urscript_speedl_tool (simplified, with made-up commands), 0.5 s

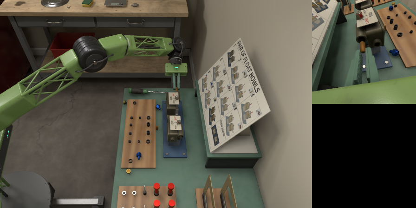R 110 885 884, 1 42 -91, -100 0 -1, 10. Base. Camera 1866, 1 75 67, 100 -1 0

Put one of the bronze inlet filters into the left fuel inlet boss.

speedl(in_tool([0.009, -0.001, 0.015, -0.01, 0.05, 0.02]), a=5)
rq_move(237)
set_base([0.000, 0.000, 0.000])
